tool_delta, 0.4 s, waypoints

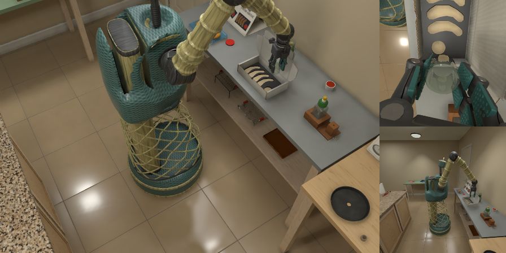R 432 1376 1416, -1 100 0, 96 0 27, 44. Base. Camera 1569, -2 80 60, 100 2 0

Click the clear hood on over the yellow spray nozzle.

R411543478500499500490 B500500501
